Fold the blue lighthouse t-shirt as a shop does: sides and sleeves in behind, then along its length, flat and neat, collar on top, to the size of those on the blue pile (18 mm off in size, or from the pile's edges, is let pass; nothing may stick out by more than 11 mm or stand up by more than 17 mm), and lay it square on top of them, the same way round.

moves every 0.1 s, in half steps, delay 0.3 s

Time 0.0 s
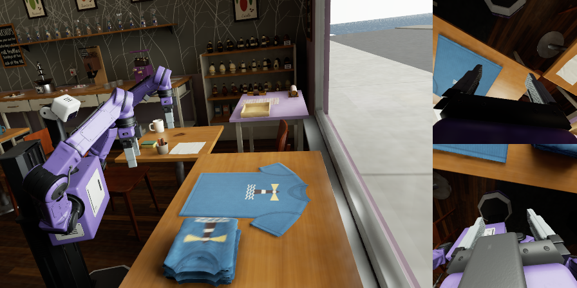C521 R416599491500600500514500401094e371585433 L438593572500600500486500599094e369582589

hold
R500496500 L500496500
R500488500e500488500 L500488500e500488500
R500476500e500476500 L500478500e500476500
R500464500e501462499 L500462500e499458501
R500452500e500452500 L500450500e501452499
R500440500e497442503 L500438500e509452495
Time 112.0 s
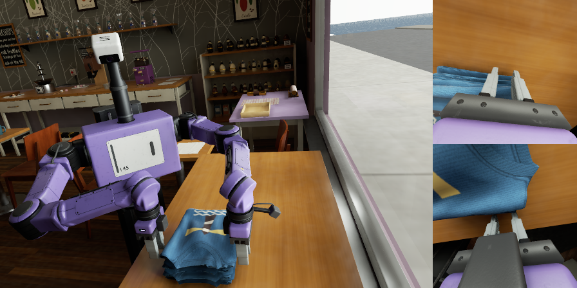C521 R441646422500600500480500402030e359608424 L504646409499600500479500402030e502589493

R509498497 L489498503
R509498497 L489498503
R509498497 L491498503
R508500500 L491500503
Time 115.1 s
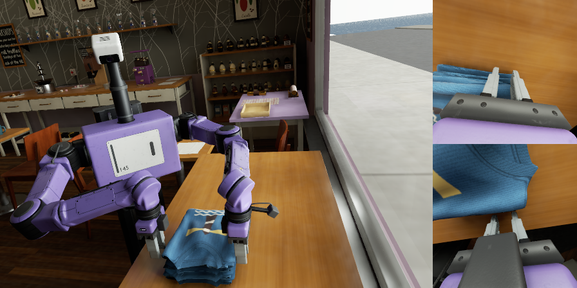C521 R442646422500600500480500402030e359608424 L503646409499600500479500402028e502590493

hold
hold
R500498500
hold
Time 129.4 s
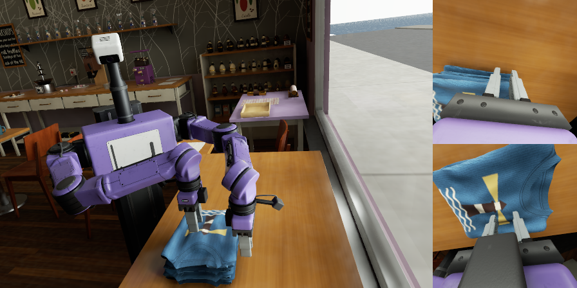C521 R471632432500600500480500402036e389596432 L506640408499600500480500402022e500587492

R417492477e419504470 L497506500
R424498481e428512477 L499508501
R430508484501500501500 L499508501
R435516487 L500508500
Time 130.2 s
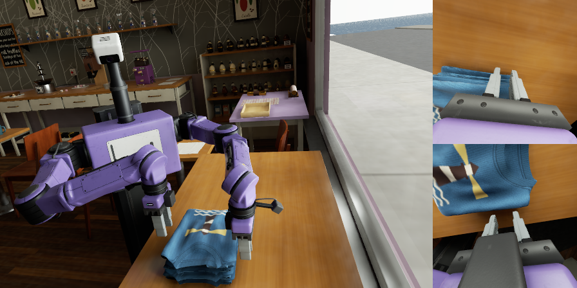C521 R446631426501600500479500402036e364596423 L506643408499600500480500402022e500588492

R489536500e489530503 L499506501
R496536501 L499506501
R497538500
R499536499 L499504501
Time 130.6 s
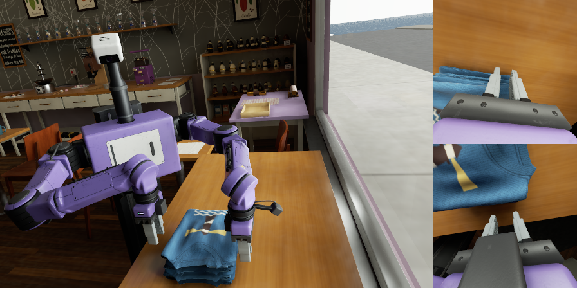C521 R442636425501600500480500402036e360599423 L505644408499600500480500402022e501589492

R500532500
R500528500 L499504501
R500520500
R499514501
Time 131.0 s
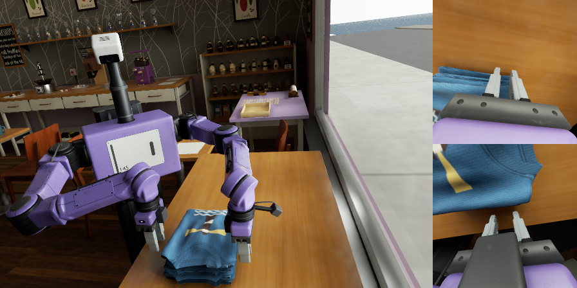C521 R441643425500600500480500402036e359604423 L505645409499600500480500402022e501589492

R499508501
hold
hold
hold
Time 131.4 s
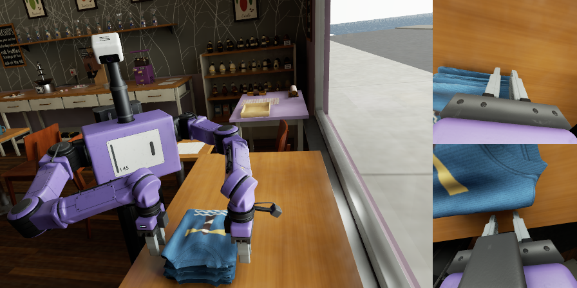C521 R441646425500600500480500402036e358606424 L505645409499600500480500402022e501589492

hold
R501500499 L497500500
R503500500 L494500500
R504500499 L493500501
R506498500 L491498503
R507498499 L491498503e504506502
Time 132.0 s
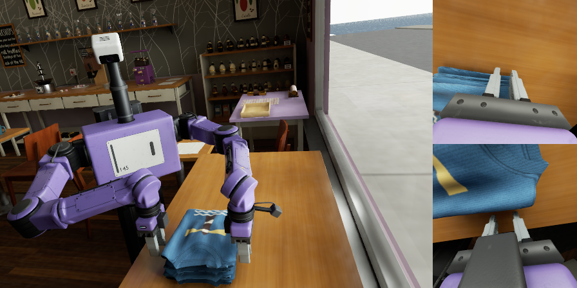C521 R441646425500600500480500402036e358606424 L505645409499600500480500402022e501589492

L489498503
R506500500 L489500503
R504500499 L489500503
R507500499 L489500503
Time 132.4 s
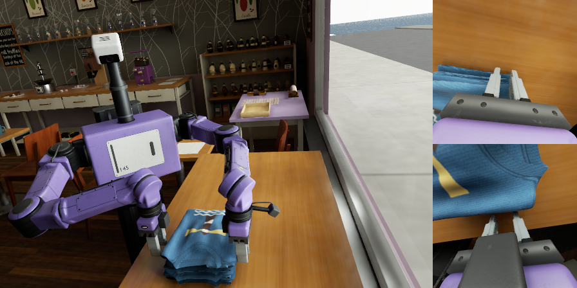C521 R442646425500600500480500402036e359606424 L503645409499600500480500402022e502589493

R507500499e508508503 L489500503
R507500499 L489500503
L489500503
R504500499 L489500503
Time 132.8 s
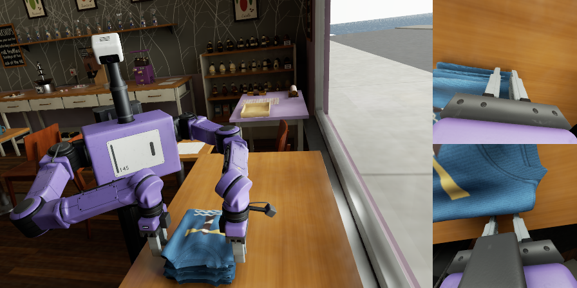C521 R443646425500600500480500402036e360606424 L501645409499600500480500402022e502590493

R504500499 L489500503
R506500500 L491500503
L493500501
R503500500 L496500501
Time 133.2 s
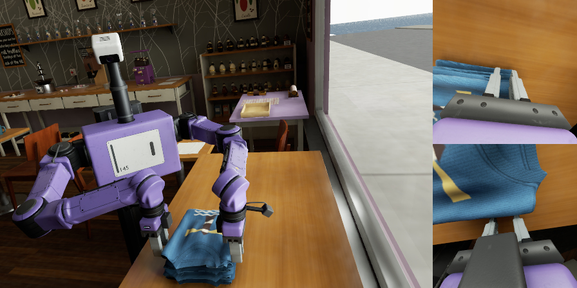C521 R444646425500600500479500402036e362607424 L499645410500600500480500402022e503590494

hold
hold
hold
R499500501 L503500500
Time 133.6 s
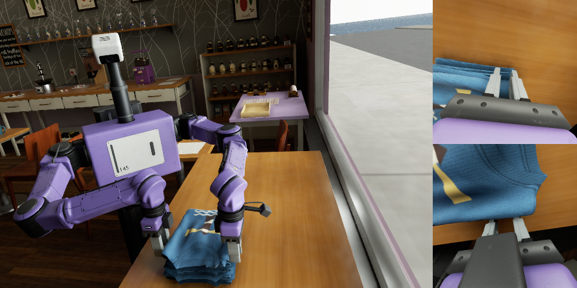C521 R445646425500600500480500402036e362607424 L498645410499600500480500402022e503589494

R496500501 L507500499
R489500503 L514500497
R486500503 L518500496
R486500503 L520500495
R489498503 L518500496
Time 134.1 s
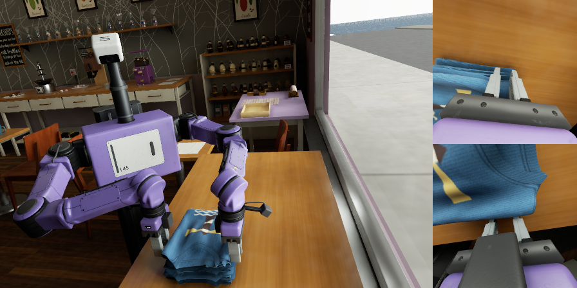C521 R444646425500600500480500402036e362606424 L499645410499600500480500402022e503589494

R491494503 L516498496
R491490503 L514494497
R493486501 L513488499
R494484500 L510482499
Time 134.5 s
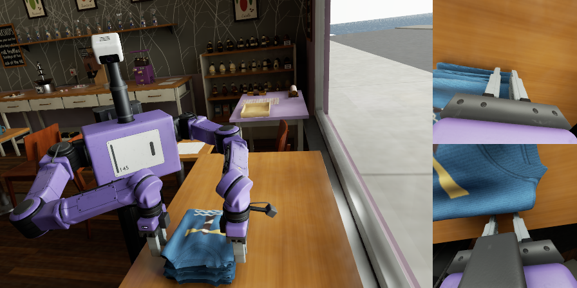C521 R442646425500600500480500402036e359606424 L502645409499600500480500402022e502590493

R496486501 L507482499
R497488500 L504484499
hold
R500496500
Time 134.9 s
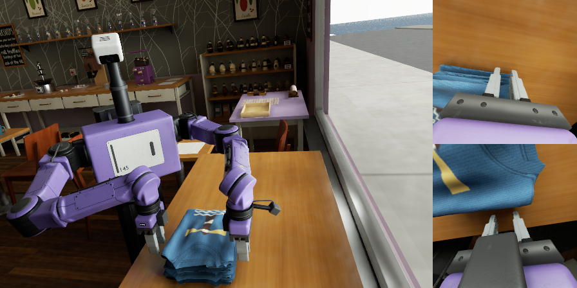C521 R441644425500600500480500402036e359605423 L504643409499600500479500402022e501589493

hold
hold
R501494501500500500540 L500494500500500500540
R501486501500500500540 L500488503500500500540
R500476503500500500538e504490499 L501476504500500500540
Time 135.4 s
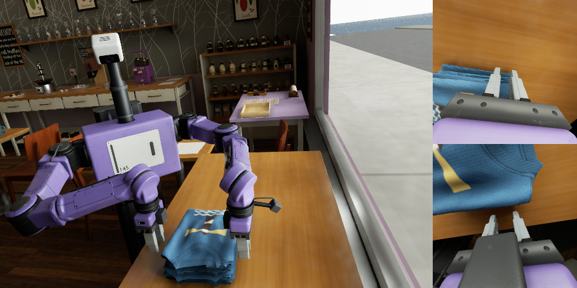C521 R441642425500600500480500402036e358604423 L505642409499600500480500402022e501588492

R500466503e503482497 L501466507500500500532
R501454507e506476497 L501452510
R501444507 L501444513
R503438511 L501438516e514478514
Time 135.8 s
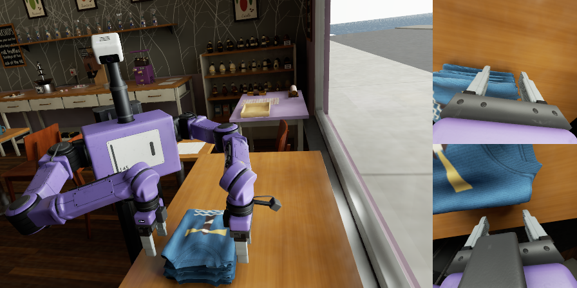C521 R441640426500600500479500402094e359602423 L505639409500600500480500402062e501586493

R503434511 L501434518
R505432514 L500434520
R507432516e513452502 L498434521
R508434517 L498436524
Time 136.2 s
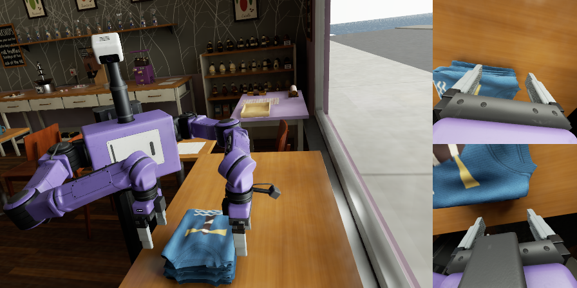C521 R441632427500600500480500402094e360597422 L505631411500600500480500402094e503583494

R511436517 L497436525
R514436520 L495436530
R515436522 L494436531
R518436524e524452510 L494438534
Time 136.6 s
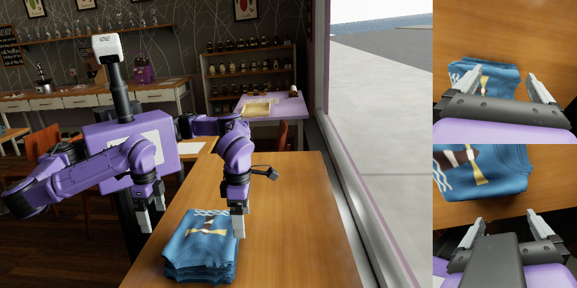C521 R442621429500600500480500402094e362589422 L505620414500600500480500402094e506579497

R521438525e528456512 L492440535
R525440526e531456515 L489440538
R526440527e531454518 L488440539
R526442527 L489442541
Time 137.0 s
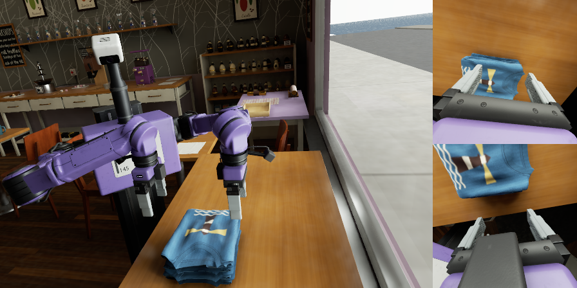C521 R445610432500600500480500402094e365580424 L504609419500600500480500402094e508573501

R525444529 L489446541
R524452525 L489454535
R521460522 L491462531
R517472517 L491472522e505488514
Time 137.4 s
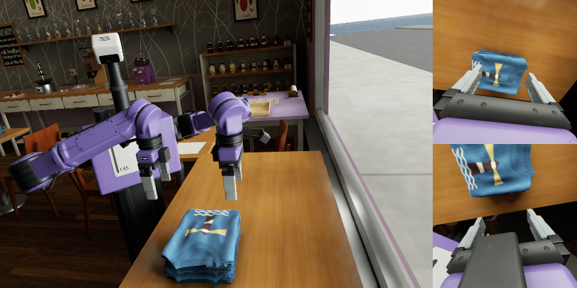C521 R450599437500600500479500402094e371570428 L502598426500600500480500402094e511565508

R511480512 L494482517
L497490508
hold
hold
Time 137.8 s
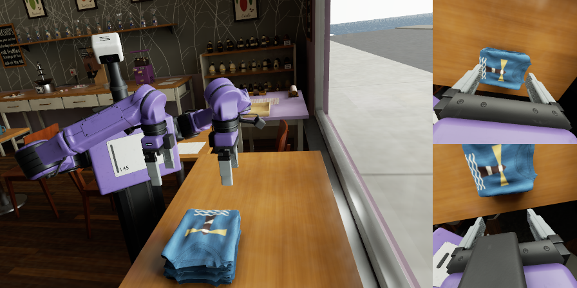C521 R453592441500600500479500402094e374565430 L501592431500600500480500402094e512563510

hold
hold
hold
hold
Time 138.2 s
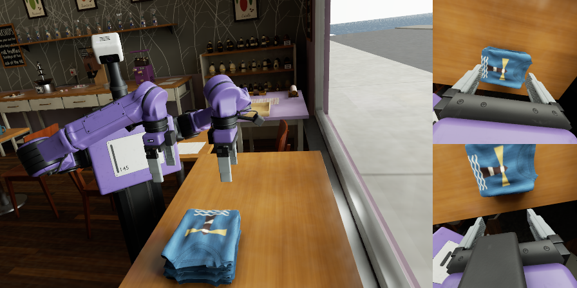C521 R453591442500600500479500402094e375564431 L500591432499600500480500402094e513562511

hold
hold
hold
hold
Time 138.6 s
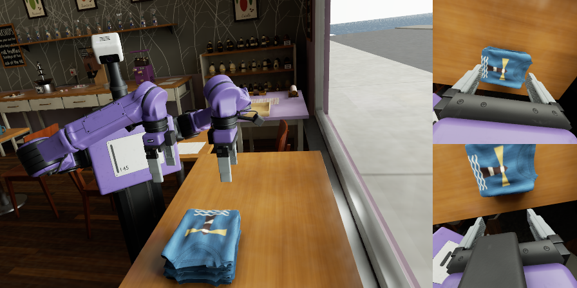C521 R453591442500600500480500402094e375564431 L500591432499600500480500402094e513562511

hold
hold
hold
hold
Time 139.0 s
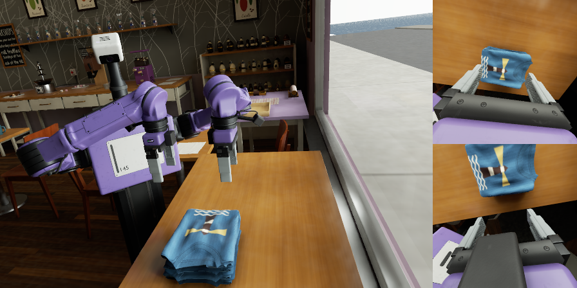C521 R453591442500600500480500402094e375564431 L500591432499600500480500402094e513562511

done
